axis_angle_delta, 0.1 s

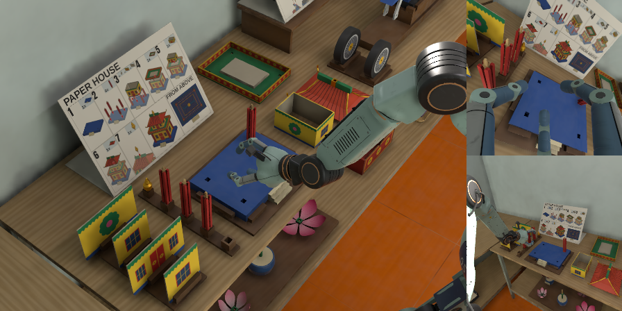R 530 -334 183, 53 -67 -53, -78 -62 0, 56, tips 0 -36 146, 31 18 146, -31 18 146. Base. Camera 819 746 1394, -17 -67 -72, -97 24 0

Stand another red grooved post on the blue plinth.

position: 3.7 4.3 -0.3; rotation: 0.00 0.00 -1.00 0.5; thumb: 0.0 0.0 0.0; index: 0.0 0.0 0.0; middle: 0.0 0.0 0.0
